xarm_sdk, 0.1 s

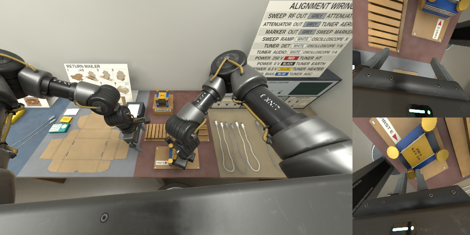R 288 -54 90, 0 0 -100, 89 -45 0, 24. L 404 151 123, -2 -21 -98, -100 8 0, 110. Base. Head -4 54. Camera 123 -6 687, 58 -4 -81, -8 -100 0
right.set_servo_cartesian([288.4, -53.8, 89.8, 179.8, -0.1, 63.2])
right.set_gripper_position(182)
left.set_servo_cartesian([403.8, 150.9, 122.9, -179.9, -12.0, -94.4])
left.set_gripper_position(850)
base.move(0.0, 0.0, 0.0)
head.move(-4.4, 54.1)

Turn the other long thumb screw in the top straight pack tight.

right.set_servo_cartesian([288.6, -53.7, 89.8, 179.8, -0.1, 56.2])
right.set_gripper_position(298)
left.set_servo_cartesian([404.0, 151.2, 122.9, -180.0, -12.1, -94.5])
